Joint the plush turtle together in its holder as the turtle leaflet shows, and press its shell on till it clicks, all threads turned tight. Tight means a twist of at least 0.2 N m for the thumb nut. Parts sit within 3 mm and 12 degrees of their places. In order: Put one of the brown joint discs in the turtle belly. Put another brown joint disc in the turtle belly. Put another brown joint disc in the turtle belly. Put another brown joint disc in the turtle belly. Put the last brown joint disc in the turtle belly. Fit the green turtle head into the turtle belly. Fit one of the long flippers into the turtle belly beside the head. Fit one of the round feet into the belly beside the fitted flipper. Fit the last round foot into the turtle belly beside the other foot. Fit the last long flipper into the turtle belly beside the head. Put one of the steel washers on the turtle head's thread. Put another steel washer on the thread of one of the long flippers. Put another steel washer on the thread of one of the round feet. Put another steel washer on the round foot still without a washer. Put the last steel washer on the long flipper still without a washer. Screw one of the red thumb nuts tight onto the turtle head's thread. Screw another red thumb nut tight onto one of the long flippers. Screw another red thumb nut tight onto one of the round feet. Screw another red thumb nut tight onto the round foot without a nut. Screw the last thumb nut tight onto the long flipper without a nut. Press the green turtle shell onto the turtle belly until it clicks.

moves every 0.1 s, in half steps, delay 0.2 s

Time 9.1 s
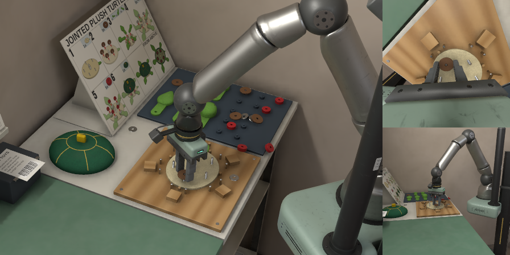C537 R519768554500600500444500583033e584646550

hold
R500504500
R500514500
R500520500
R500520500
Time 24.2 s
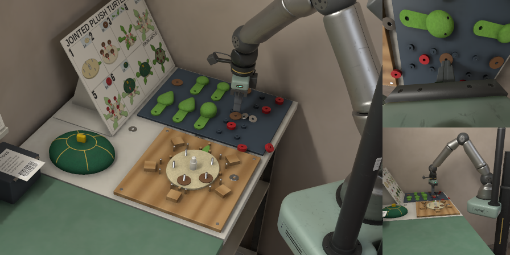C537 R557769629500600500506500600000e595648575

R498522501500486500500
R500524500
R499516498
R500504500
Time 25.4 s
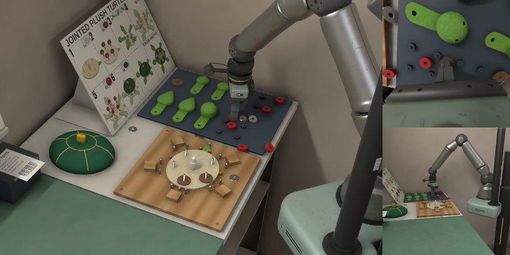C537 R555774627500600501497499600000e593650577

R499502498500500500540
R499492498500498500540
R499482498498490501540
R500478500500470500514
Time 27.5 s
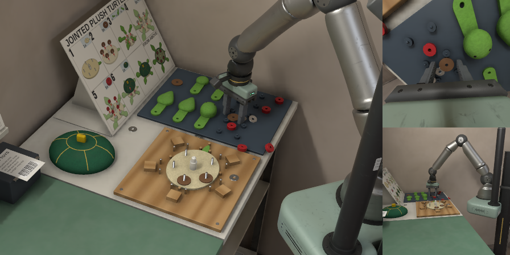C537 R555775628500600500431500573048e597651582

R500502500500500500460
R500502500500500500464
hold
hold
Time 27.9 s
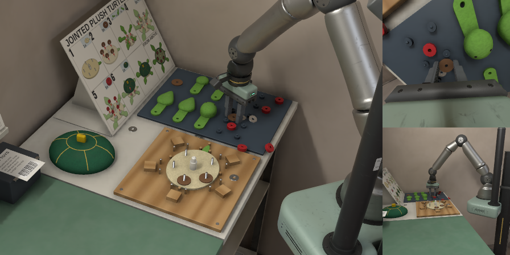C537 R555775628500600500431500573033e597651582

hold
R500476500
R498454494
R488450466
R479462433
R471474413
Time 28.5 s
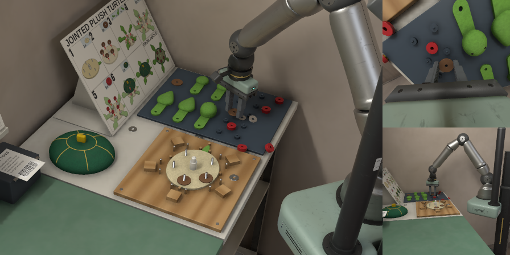C537 R554768624500600500431500573033e600647577

R471484406
R469488407
R469488407
R471488406
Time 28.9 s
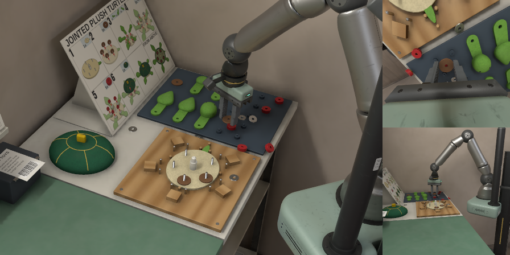C537 R547763604500600500431500573033e600642566

R471488406
R470488404
R472492408
R477498430
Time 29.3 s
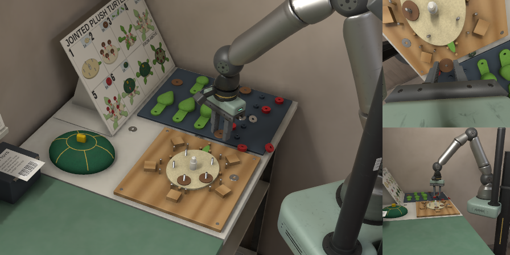C537 R540760581500600500431500573033e601639557

R483504453
R491504475
hold
hold
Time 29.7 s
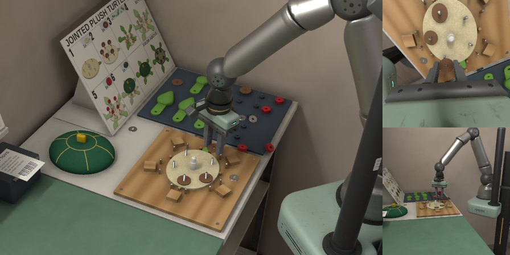C537 R537761572500600500431500573033e599639553

hold
R501518497
R501536496
R501534497
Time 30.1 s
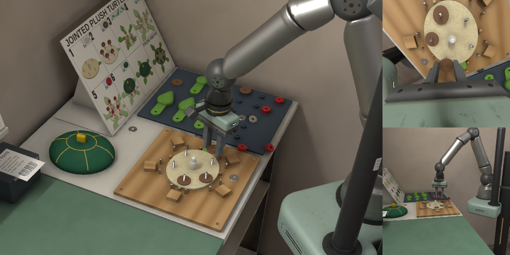C537 R537763571500600500431500573033e599639554

R500524500
R500512500
hold
hold
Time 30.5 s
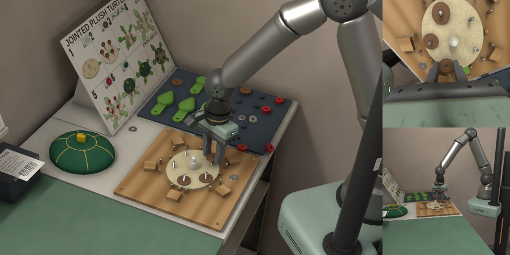C537 R537768571500600500431500573033e595641555

hold
R500510500
R500518500
R500520500
R500516500500500500511
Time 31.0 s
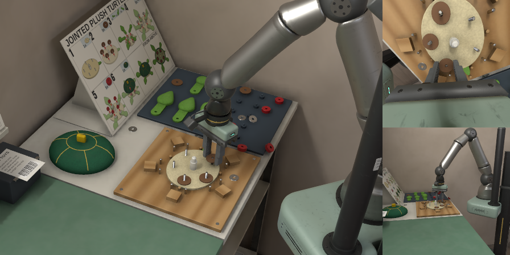C537 R537769571500600500431500573033e594642556

R500510500
hold
hold
R500474500500500500505e514490486
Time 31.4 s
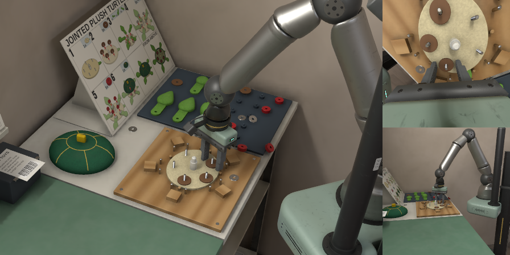C537 R537772571500600500431500573044e592643557

R498450505
R492444531500502500500
R485456565500506500500
R479476584500508500500
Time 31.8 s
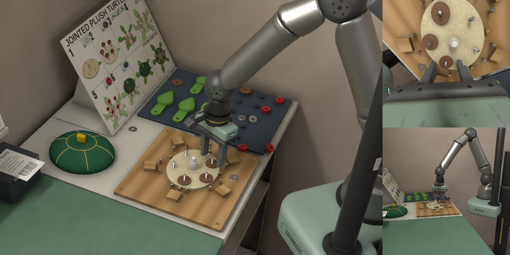C537 R537764574500600500432500573049e597640555

R476492595500510500500
R476502600500508500500
R476502600500508500500
R476502600500508500500
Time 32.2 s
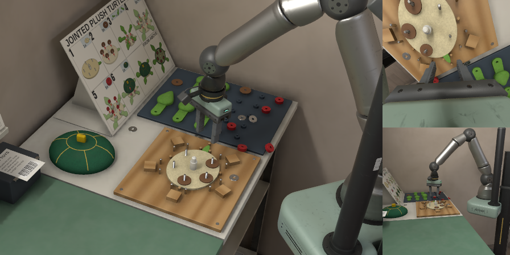C537 R532761594500600500437500577049e594644563

R476502600500508500500
R476502600502508499500
R476502600502508499500e470540542
R475502598501508502500
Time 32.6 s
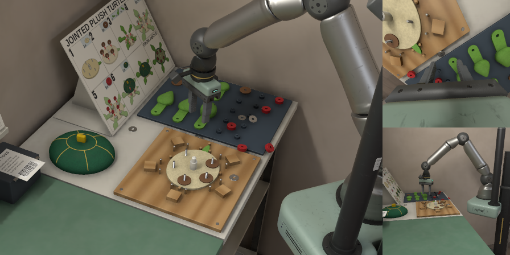C537 R527761614500600499441501581049e588652574

R475502598501510502500
R476502600500510500500
R474502600502508499500
R474502600503508501500
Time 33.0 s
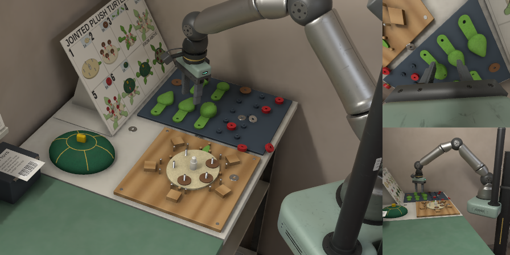C537 R521761636500600499447501585049e582663585

R476502600501508502500
R475504598500508500500
R477506591500508500500
R483520565503506501500
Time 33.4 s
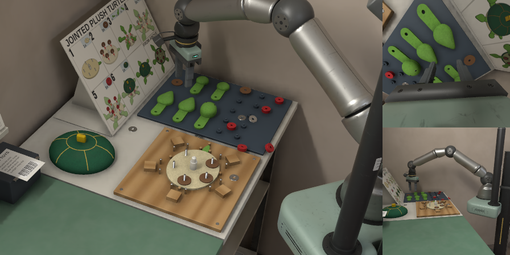C537 R516761658500600499452501588049e576681598

R491534539503504501500
R495526517
R498512505
hold
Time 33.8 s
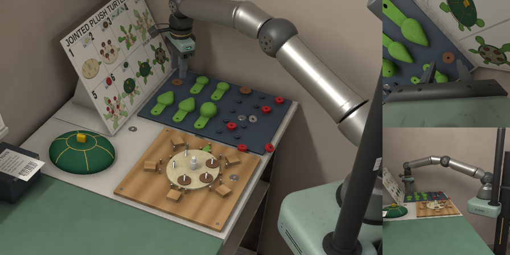C537 R513767671500600500455500590049e573696604

hold
hold
hold
R500518500
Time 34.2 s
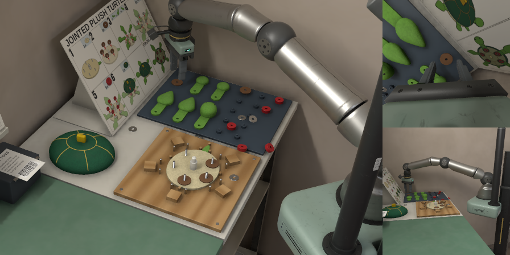C537 R513767671500600500455500590049e573696604

R500536500
R500540500
R498530501
R500516500
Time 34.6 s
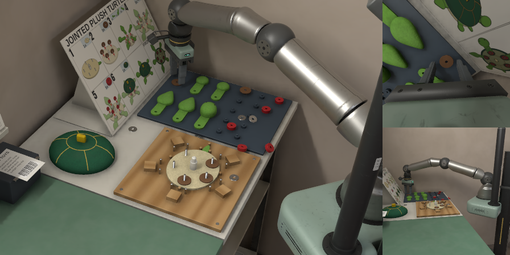C537 R513774671500600500455500589049e573698605

R500506500
hold
R500502500500500500460
R500500500500500500460
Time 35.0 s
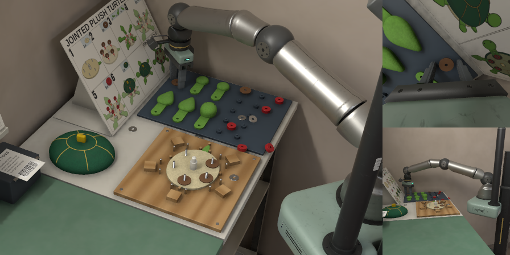C537 R513775671500600500455500589049e573699605

R500502500500500500466
R500502500
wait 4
R498476494
R497454484
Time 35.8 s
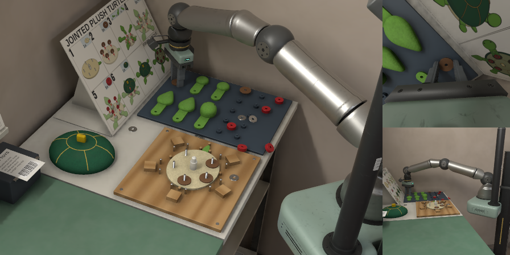C537 R513775671500600500455500589033e573699605

R500450458500502500500
R506464432
R511474416500502500500
R510486409500502500500
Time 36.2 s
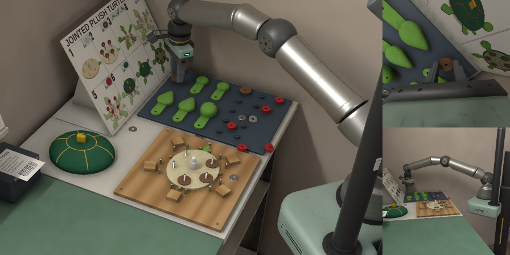C537 R513767664500600500456500590033e574685599

R509492406e509428442
R510492403499502498500e508436440
R510492401e512442443
R508492402498502501500e512448445
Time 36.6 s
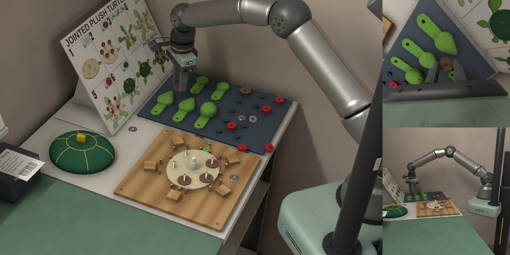C537 R515764644500600501457499590033e577668586

R507492400498504501500e515452446
R508492402
R508494402
R507494400499502498500
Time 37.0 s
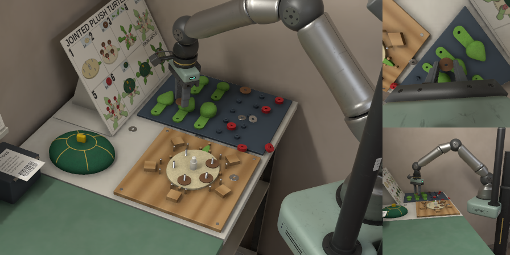C537 R517762622500600500459499591033e581657574

R507492400
R508492402500502500500
R508492404
R509494406500502500500
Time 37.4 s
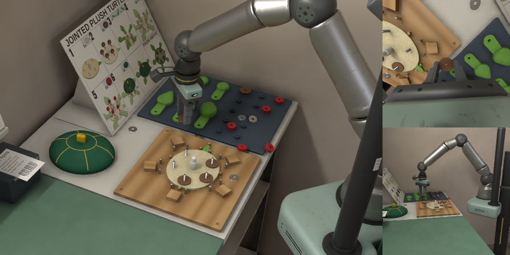C537 R518761600500600500461500592033e584649563

R505500424
R503506448497502499500
R502506476
R502502493
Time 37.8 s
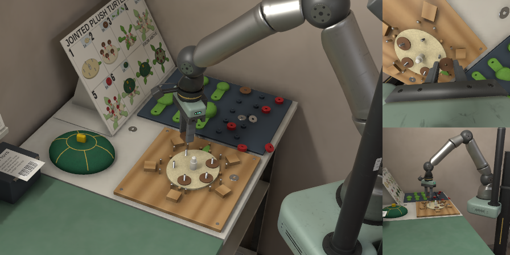C537 R520760581500600501462499592033e587646556

hold
hold
R498518501
R498534501
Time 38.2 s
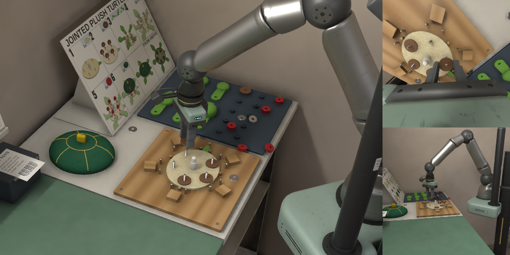C537 R520761579500600500462500593033e587646556

R500534500
R500524500
R500512500
hold
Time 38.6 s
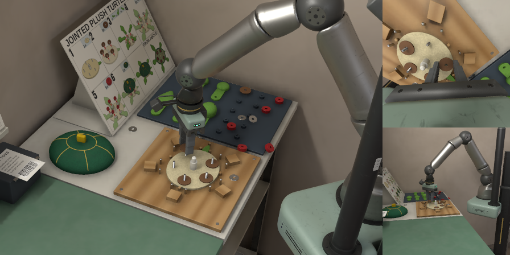C537 R520767579500600500462500593033e583648557

hold
hold
R500510500
R500518500
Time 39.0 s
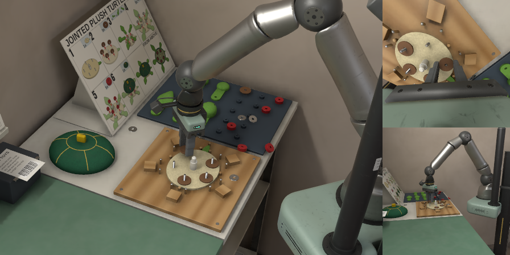C537 R520768579500600500462500593033e583648557

R500520500
R500518500500500500511
hold
R500504500
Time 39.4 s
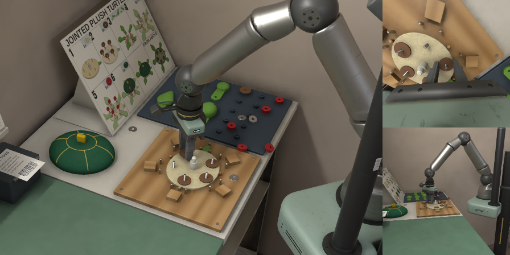C537 R520772579500600500462500593044e581650558

hold
hold
hold
R500474500500502500505
R502448506500508500500
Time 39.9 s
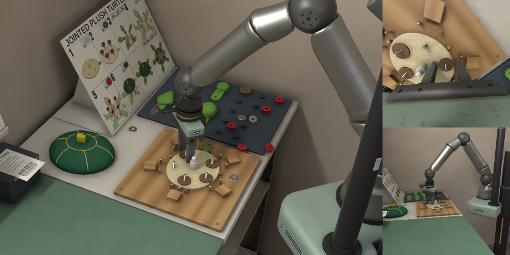C537 R520772579500600500462500593044e581650558

R517446530501532502500
R534462560500558500500e527482493
R545480580500570500500
R548492587500572500500
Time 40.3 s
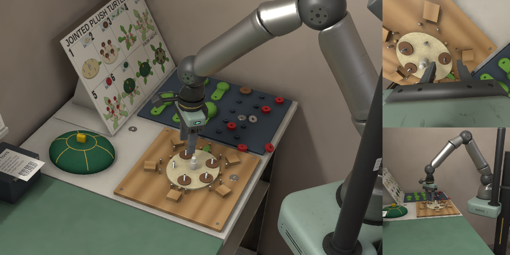C537 R523763584500600500479500598049e587646556

R552500592500572500500
R551502590500572500500
R551502590499572498500
R549502591499570498500
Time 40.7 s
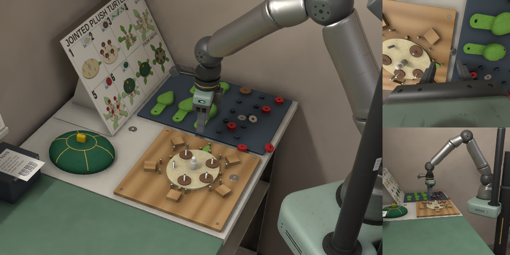C537 R535761606499600500540500591049e589646561

R549500591502570499500
R551500590502572499500
R551502590500572500500
R551502590500570500500
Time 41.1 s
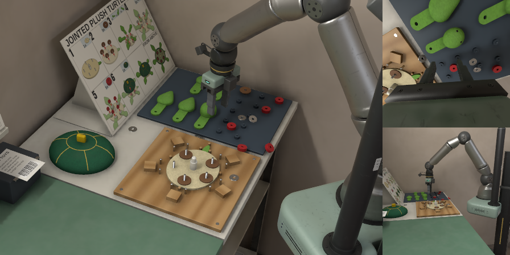C537 R545761623500600500578500562049e588648567

R551500590502570499500
R551500590502572499500
R549502591500572500500e485532541
R548504587501568502500e485534541
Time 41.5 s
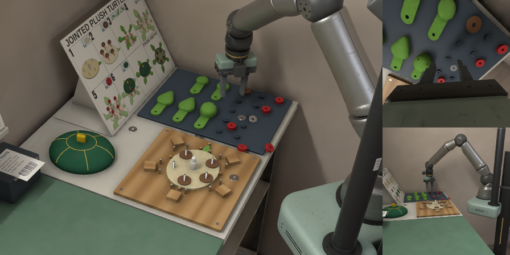C537 R557762646500600500600500505049e586654576

R536512566503554501500
R523520541502538499500
R511516519500520500500
R505506507500506500500
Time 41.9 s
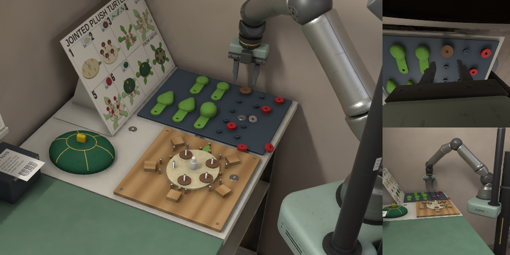C537 R565763660500600500594500466049e583661584

hold
hold
hold
hold
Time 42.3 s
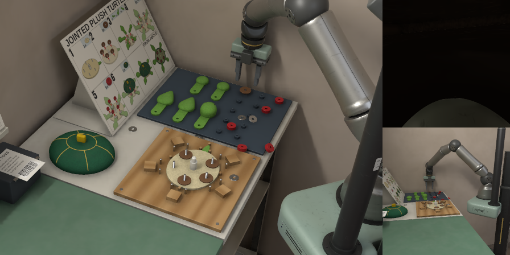C537 R566765661500600500592500461049e583661585

R499500498
hold
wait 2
R499518503
R499538503
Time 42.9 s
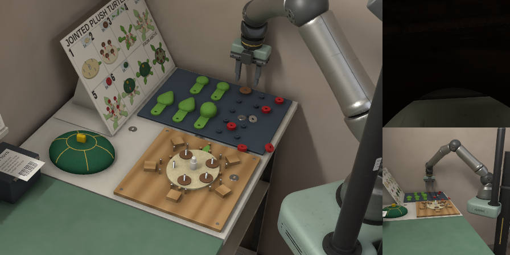C537 R566765661500600500592500461049e583661585

R499542503
R500532500
R500518500
hold
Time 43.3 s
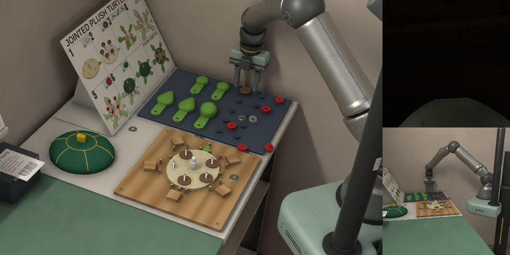C537 R565772662500600500592500461049e581665588

hold
R502498499500500500460
R502500499500500500460
R500500500500500500460
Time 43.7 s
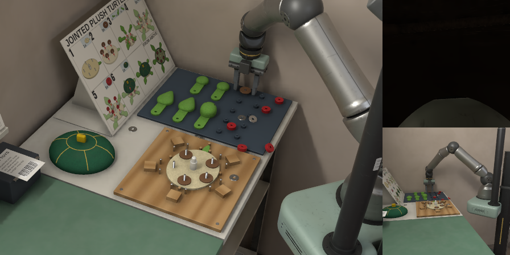C537 R566773662500600500592500461040e581665588

hold
hold
hold
R498472494
R493446486500494500500
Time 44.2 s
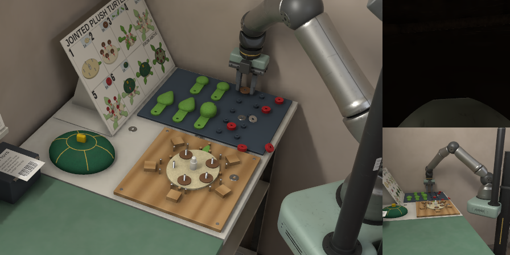C537 R566773661500600500592500461035e581665588

R480442462500476500500
R467454442500460500500
R456470424500454500500
R454488417499454498500
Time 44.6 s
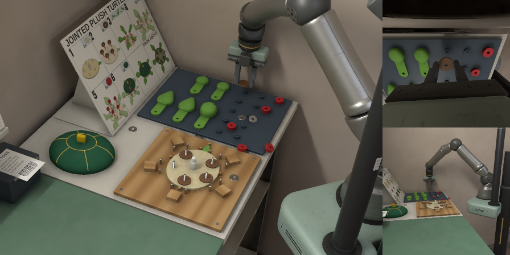C537 R560761652500600501598501481035e585657580

R449498410499452498500
R448498406498452501500
R448496406498454501500
R447496409500454500500
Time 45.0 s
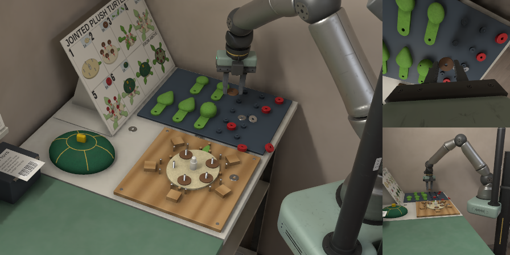C537 R549760632500600500598500517035e586650569

R446496407500452500500
R448498406500452500500
R448498406500454500500e497490461
R448496406498454501500e495494462
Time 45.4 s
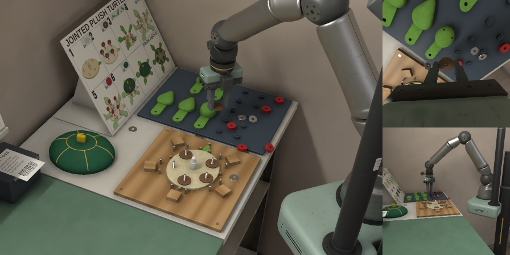C537 R539760614500600501588500548035e588646560

R448496406497452499500e497496467
R448496408500452500500
R448496406500454500500
R448496406500454500500
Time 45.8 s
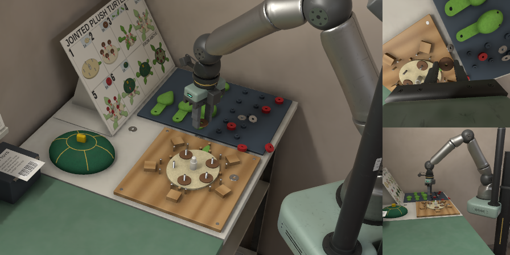C537 R526759590500600500561500579035e587645552

R448498408500454500500
R452500411498454501500
R461510431498462501500
R474518456500474500500
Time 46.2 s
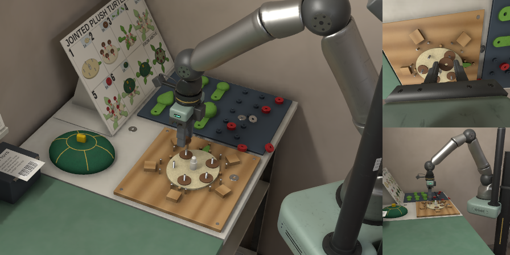C537 R516758572500600500534500594035e584646547

R486514477500488500500
hold
hold
hold
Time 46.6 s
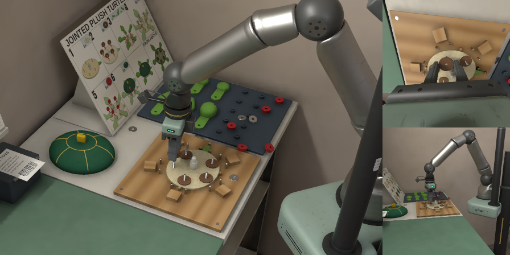C537 R512761566500600500523500597035e581647546

hold
R501518502
R503534501
R500534500500498500500
R500524500
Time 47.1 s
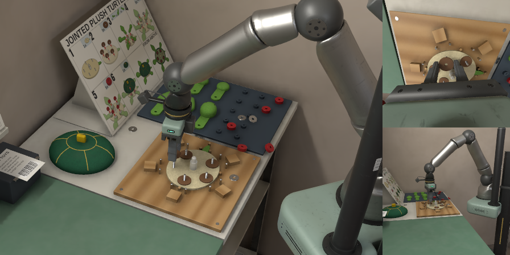C537 R512765566500600500523500597035e580649546

R500514500
hold
hold
hold
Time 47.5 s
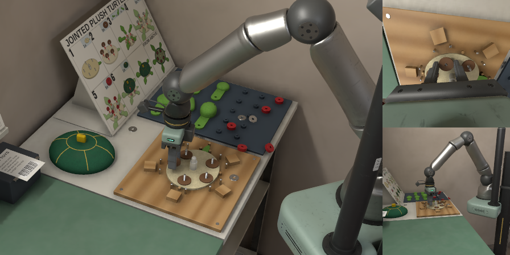C537 R512768566500600500522500598035e578650547

R500508500
R500516500
R501520502
R501518502500500500510
R500510500500500500509
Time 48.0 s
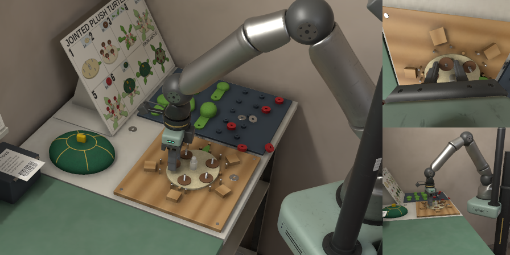C537 R512770566500600500522500598035e576651547

hold
hold
R500500500
hold
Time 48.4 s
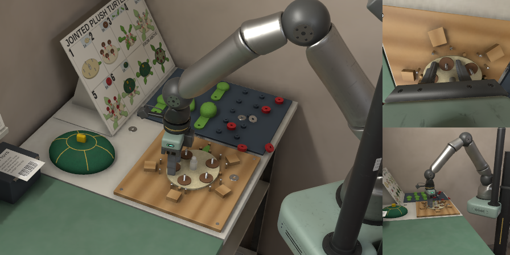C537 R513772566500600500522500598044e576652547

hold
R500476500
R501450502500506500500
R503432509501532502500
R508430523500556500500
R517452547500568500500
